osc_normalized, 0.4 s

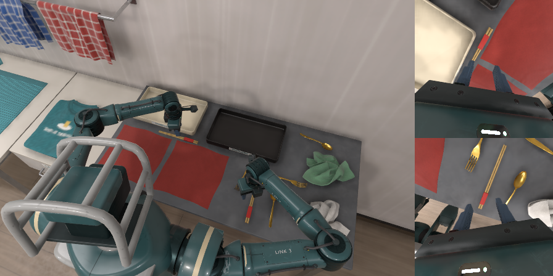R 368 -284 121, 0 0 -100, 57 -82 0, 52. L 561 102 124, 9 0 -100, -95 -29 -9, 43. Base. Camera -62 -287 1122, 52 21 -83, 34 -94 -3

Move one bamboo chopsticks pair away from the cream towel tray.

[-0.045, -0.044, -0.123, -0.001, 0.001, -0.361, 0.14, 0.054, -0.034, -0.115, 0.020, -0.014, -0.185, 0.30, 0.000, 0.000, 0.000]
